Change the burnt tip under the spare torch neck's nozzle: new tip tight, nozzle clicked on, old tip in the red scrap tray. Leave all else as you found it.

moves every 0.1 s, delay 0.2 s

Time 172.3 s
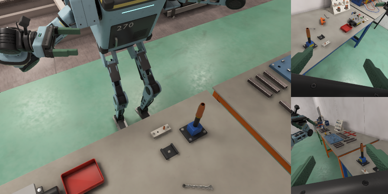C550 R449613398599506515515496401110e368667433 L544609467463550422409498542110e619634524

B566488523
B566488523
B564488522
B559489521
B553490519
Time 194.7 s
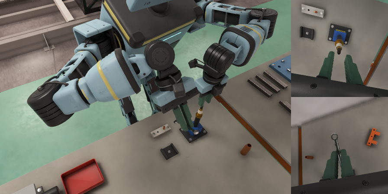C550 R531628326545575451417515446008e437618340 L557665378500600500587500550024e609614434

R492488477493500495500
R496493488496500497500
hold
hold
hold
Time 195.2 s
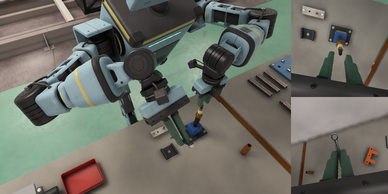C550 R527621315551565444418517445008e430620341 L557665377500600500587500550024e609614435

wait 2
L500505501501500500500
L501511502501500500497
L501514501501500500507
L501513500
L500512500
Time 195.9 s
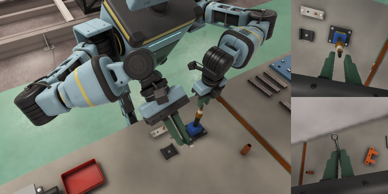C550 R527622315551565444418517445008e430620341 L557668378500600501587499550021e610616434

L500511500
L500506500
L500502500500500500503
hold
L500500500500500500476
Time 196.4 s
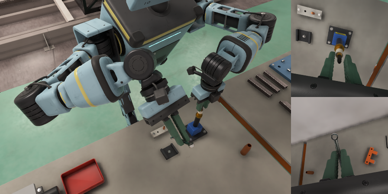C550 R527622315551565444418517445008e430620341 L557673378500600501587499550024e610618434

hold
hold
hold
L500500500500497500500
L500500500500479500500
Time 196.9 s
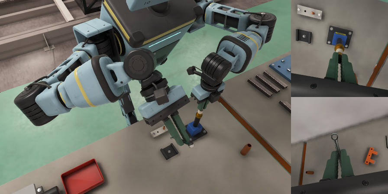C550 R527622315551565444418517445008e430620341 L557673378500600501587499550007e610618434

L500500500500459500500
L500500500500450500500e499490502
L500500500500448500500
L500500500500448500500
L500500500500448500500
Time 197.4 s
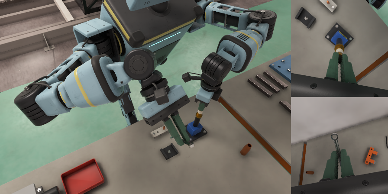C550 R527621316551565444418517445008e430620342 L557673378500600501535499594007e610615434

L500500500500448500500
L500500500500448499500
L500500500500448499500e497488502
L500500500500448500500
L500500500500448500500
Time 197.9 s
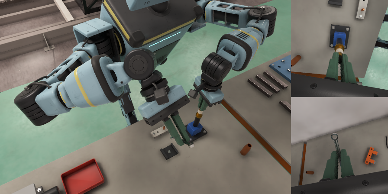C550 R527621315551565444418517445008e430620342 L557673378500600501443499582007e609611435

L500500500500448499500
L500500500500448499500e495487502
L500500500500448500500
L500500500500448500500
L500500500500448500500
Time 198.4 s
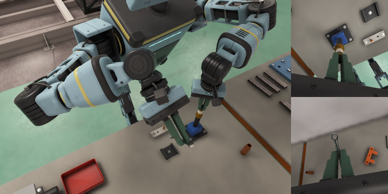C550 R527622315551565444418517445008e430620341 L557673378500600501400500510007e607606436

R500500500 L500500500500448500500
L499500500500448500500e492486501
L499500500501448500500
L499500500501448500500
L499500500500448500500
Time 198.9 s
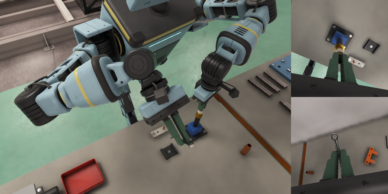C550 R527621316551565444418517445008e430620341 L557673378500600500443500418007e604599437

L499500500500448500500
L499500500500448500500
L499500500500452500500e488485502
L499500500500470500500
L499500500501489500500
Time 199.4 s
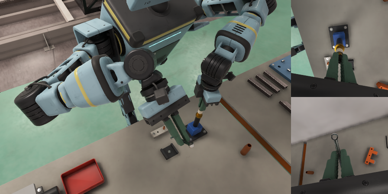C550 R527622315551565444418517445008e430620341 L557673378500600500533500406007e599592438

hold
hold
L499500500500501500515
L499500500500501500510
hold
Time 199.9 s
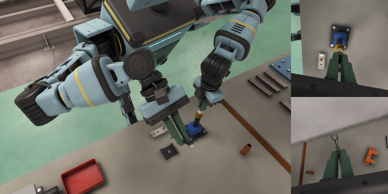C550 R527621315551565444418517445008e430620341 L557673378500600501542501409007e598591438

L500500500500500500500
L501500500500504500500
L501499500500522500500
L500499500500542501500
L500500500500552500500
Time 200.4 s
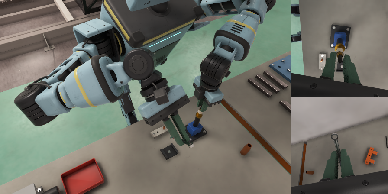C550 R527621315551565444418517445008e430620341 L557672378500600501530501404017e599592438

L500501500500555500500
L500500500500555500500
L501500500500554500500e508512499
L500500500500554500500
L500500500500554500500
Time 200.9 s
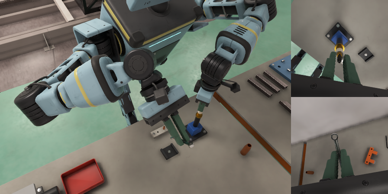C550 R527621315551565444418517445008e430620341 L557672378500600501436501423017e604600437

L500500500500554500500
L500500500500554500500e505510499
L500500500500555501500
L500500500500555500500
L500501500500554500500
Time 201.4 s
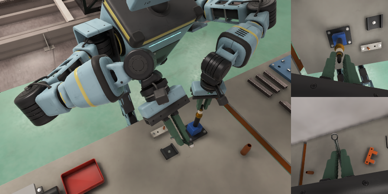C550 R527621315551565444418517445008e430620341 L557672378500600501401500513017e607606436

L500500500500554500500
L501500500500554500500e503509499
L500500500500554500500
L500500500500554500500
L500500500500555500500e502507499
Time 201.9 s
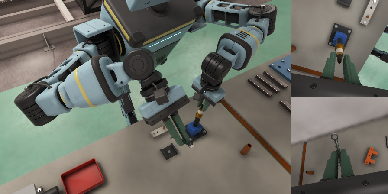C550 R527622315551565444418517445008e430620341 L557673378500600500457500590017e609612435

L500501500501555500500
L500500500500554500500
L500501500500554500500
L500500500500554500500e501506499
L500500500500554500500
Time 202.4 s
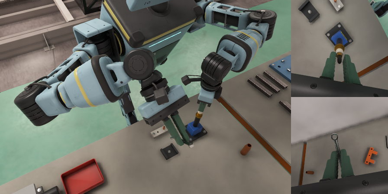C550 R527622315551565444418517445008e430620341 L557673378500600500545500589017e610616434

L500499500500555500500
L500500500500555500500
L500501500500551500500e500504499
L500500500500532500500
hold
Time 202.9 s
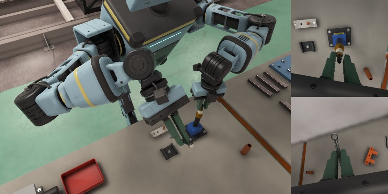C550 R527621315551565444418517445008e430620341 L557673378500600500600500501017e611620434

hold
L500500500500500500483
hold
hold
hold
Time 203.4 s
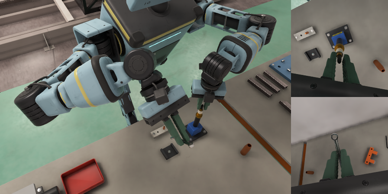C550 R527622315551565444418517445008e430620341 L557672378500600500600500491007e611620434

L500500500500496500500
L500500500500477500500
L500500500500457500500
L500500500500448500500
L500500500500446500500
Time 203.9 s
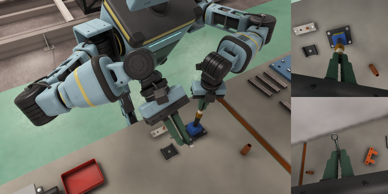C550 R527621315551565444418517445008e430620341 L557672378500600500597500523007e611619434

L500500500500446500500e498490501
L500500500500446500500
L500500500500446500500
L500500500500445500500
L500500500500445500500
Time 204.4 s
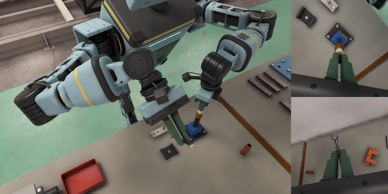C550 R527621315551565444418517445008e430620342 L557672378500600500533500594007e610615435

Re501500500 L500500500500446500500e498489502
L500500500500446500500
L500500500500446500500
L500500500500446500500
L500500500500446500500
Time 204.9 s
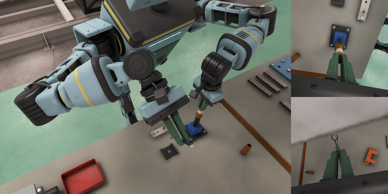C550 R527622315551565444418517445008e430620341 L557672378500600501438500578007e609611435

L500500500500445500500e496488502
L500500500500445500500
L500500500500446500500
L500500501500446500500
L499500501500446500500e493485502
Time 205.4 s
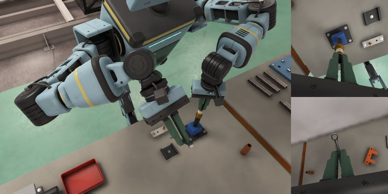C550 R527621315551565444418517445008e430620341 L557672378500600500401500489007e607605436

L499500501501446500500
L499500500501446500500
L499500500500445500500
L499500501500445500500
L499500501500446500500
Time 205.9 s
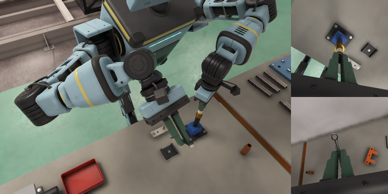C550 R527621315551565444418517445008e430620341 L557672378500600500456500410007e603598437

L499500501501446500500e488483502
L499500500501450500500
L499500500500468500500
L499500500500488500500
hold
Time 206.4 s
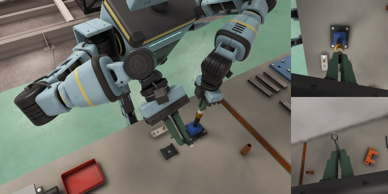C550 R527621316551565444418517445008e430620342 L557672378500600500541500409007e598591438

hold
L499500500500501500514
L499500500500500500510
hold
hold
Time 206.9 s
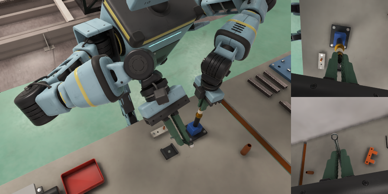C550 R527622315551565444418517445008e430620342 L557672378500600500542500409017e598591438

L500500500500504500500
L500500500500523500500
L501500500500543500500
L501500500500552500500
L501500500500554500500
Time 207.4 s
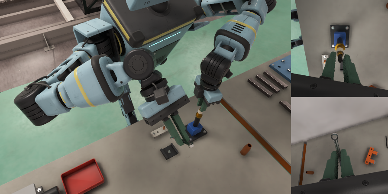C550 R527621315551565444418517445008e430620342 L557672378500600501511501401017e600594438

L500500500500554500500
L500500500500555500500
L500500500500555500500
L500500500500554500500e506511499
L500500500500554500500
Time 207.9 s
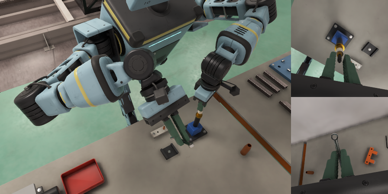C550 R527621315551565444418517445008e430620341 L557672378500600501422501437017e605602436

L500500500500554500500
L500500500500554500500
L500501500500554500500e504510499
L500501500500555500500
L500500500500555500500
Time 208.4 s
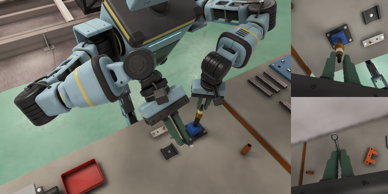C550 R527622315551565444418517445008e430620341 L557672378500600501405500532017e608608436

L501499500500554500500
L500500500500554500500e502507499
R500500500 L500500500501554500500
L500500500501554500500
L500501500500554500500
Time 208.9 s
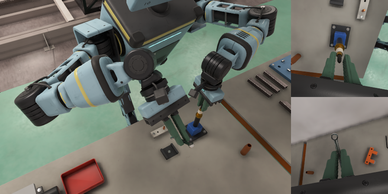C550 R527621315551565444418517445008e430620341 L557672378500600501477500597017e609613435

L500500500500554501500
L500500500500555500500e501506499
L500500499500555500500
L500500500500554500500
L500500500500554500500
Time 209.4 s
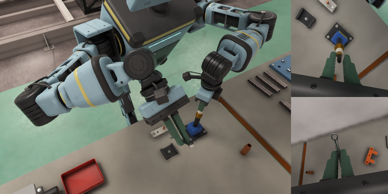C550 R527621315551565444418517445008e430620341 L557672378500600500570500572017e610617434

L500500500500554500500e500504499
L500501500500551500500
L500500500500532500500
L500500500500512500500
hold
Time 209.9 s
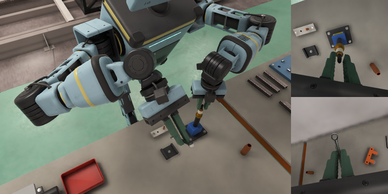C550 R527621315551565444418517445008e430620341 L557672378500600500600500493017e611620434

L500500500500500500483
hold
hold
hold
L500500500500496500500
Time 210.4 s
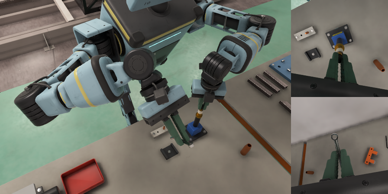C550 R527621315551565444418517445008e430620341 L557672378500600500600500491007e611620434

L500500500500477500500
L500500500500457500500
L500500500500448500500
L500500500500446500500e499492501
L500500500500446500500
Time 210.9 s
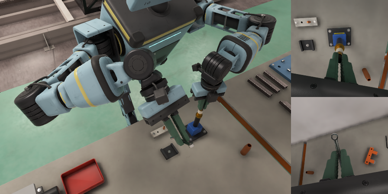C550 R527621315551565444418517445008e430620341 L557672378500600500591500542007e610619434

L500500500500446500500
L500500500500446500500e498490501
L500500500500445500500
L500500500500445500500
L500500500500446500500
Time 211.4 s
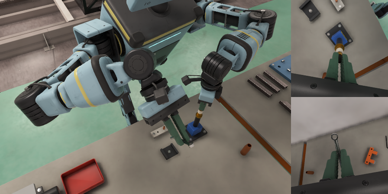C550 R527621315551565444418517445008e430620341 L557672378500600501513499599007e610614435

L500500500500446500500
L500500500500446500500e497488502
L500500500500446500500
L500500500500446500500
L500500500500445500500
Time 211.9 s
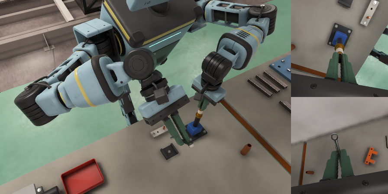C550 R527621316551565444418517445008e430620342 L557672378500600501424500565007e608609435

L500500500500445500500
L500500500500446500500
L500500500500446500500e494486502
L500500500500446500500
L500500500500446499500
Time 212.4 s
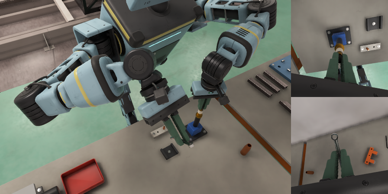C550 R527621315551565444418517445008e430620341 L557672378500600500405500470007e607604436

L500500500501446500500
L499500500500445500500
L499500500500445500500
L499500500500446500500e489483502
L499500500501446500500
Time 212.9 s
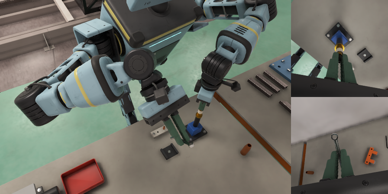C550 R527621315551565444418517445008e430620341 L557672378500600500475500403007e603597437

L499500500501449500500
L499500500500468500500
hold
L499500500500498500500
hold
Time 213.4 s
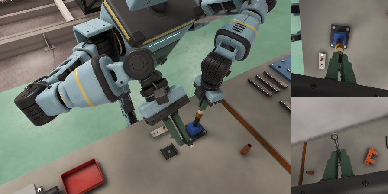C550 R527621315551565444418517445008e430620341 L557672378500600500542500409007e599591438

hold
L499500500500501500515
L499500500500501500510
hold
hold
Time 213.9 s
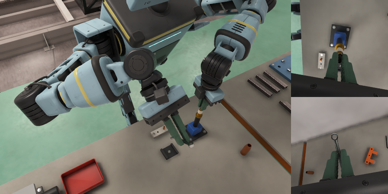C550 R527621315551565444418517445008e430620341 L557672378500600500543500410017e598591438

L501500500500504500500
L501500500500523500500
L500500500500543500500
L500500500500553500500
L501500500500554500500
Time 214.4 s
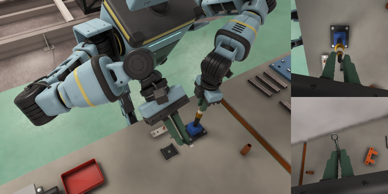C550 R527621315551565444418517445008e430620341 L557672378500600500511500401017e601594438

L501500500500554500500
L500500500500554500500
L500500500500554500500e506512498
L500500500500554500500
L500500500500555500500
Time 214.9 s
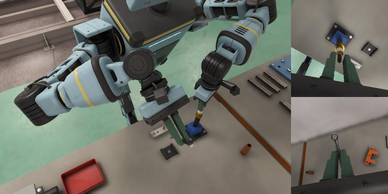C550 R527621315551565444418517445008e430620341 L557672378500600501422500437017e605602437

L500500500500555500500
L500500500500554500500e503508499
L500500500500554500500
L500500500500554500500
L500500500500554500500
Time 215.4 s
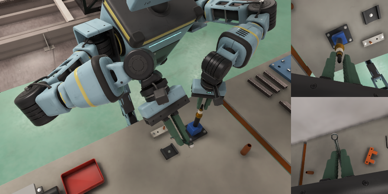C550 R527622315551565444418517445008e430620341 L557672378500600501405500532017e608608436

L500501500500554500500
L500500500500554500500e502509498
L500500500500555500500
L501500500500555500500
L500501500501554500500
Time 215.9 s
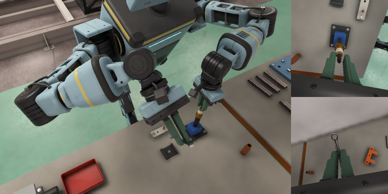C550 R527621315551565444418517445008e430620342 L557672378500600500477500597017e609613435

L500500500501554500500e500506498
L500500500500554500500
L500500500500554500500
L500500500500555500500
L500500500500555500500e500504499
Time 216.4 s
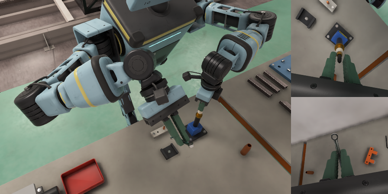C550 R527621315551565444418517445008e430620341 L557672378500600501569499572017e610618434

L500500500500554500500
L500500500500550500500
L500501500500532500500
L500500500500512500500
hold
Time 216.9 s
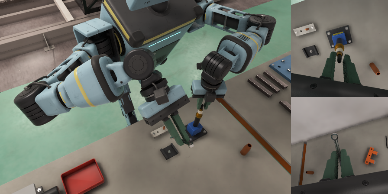C550 R527621315551565444418517445008e430620342 L557672378500600500600500493017e611621434

L500500500500500500483
hold
hold
hold
L500500500500496500500
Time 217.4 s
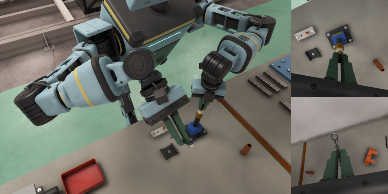C550 R527621315551565444418517445008e430620342 L557672378500600500600500491007e611621434

L500500500500477500500
L500500500500457500500
L500500500500448500500e499492501
L500500500500446500500
L500500500500446500500
